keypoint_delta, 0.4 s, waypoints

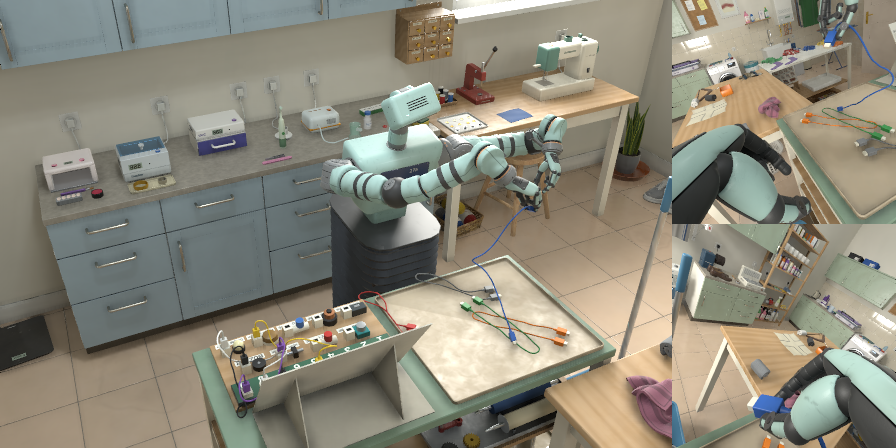R 520 989 1571, 28 95 15, 81 -15 -57, 6, tips 14 26 105, 13 52 105, 6 38 53. L 625 1075 1827, -46 87 -20, -40 0 92, 16, tips 12 -20 105, 13 -59 105, 5 -37 62. Base. Camera 1320, -1 55 84, 100 2 0

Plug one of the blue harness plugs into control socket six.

R535496569485506470480507489t501510497i501490497m500500500 L500500500500500500500500500t500500500i499500500m500501500
